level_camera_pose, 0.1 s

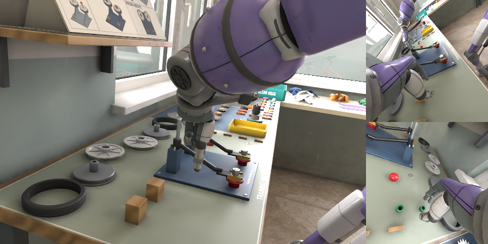R 77 315 1098, 0 100 0, -76 0 -65, 37, tips 15 21 125, 24 73 126, 6 72 125, -10 41 66. L 56 232 551, 1 100 0, -15 0 -99, 17, tips 16 -24 124, 15 -70 126, 6 -43 74, -10 -40 66. Base. Camera 349, 3 27 96, 99 -10 0
R519579525500600500424500435037t500500500i500500500m500500500r500500500 L514558388501600500485500401017t500500500i500500500m500500500r500500500 B500500500

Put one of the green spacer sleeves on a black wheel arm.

L512562386500600500492500400017
